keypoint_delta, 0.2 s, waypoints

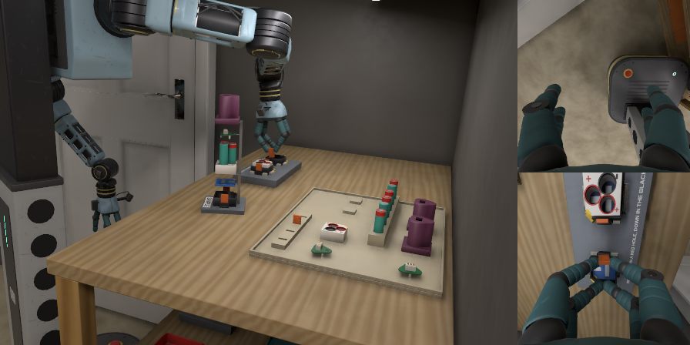R 57 289 1314, 13 99 -6, -93 14 35, 11, tips 19 -13 131, 19 14 131, -19 5 129, -19 -7 128. L -475 636 1429, 0 100 0, 64 0 -77, 112, tips 19 66 131, 19 -66 131, -19 -66 131, -19 66 131. Base. Camera 1224, 1 27 96, 100 -5 0

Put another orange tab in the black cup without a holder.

R500507499492501505512499498t500508497i500487495m500495498r500505498 L500500500500500500500500500r500500500 B500500500
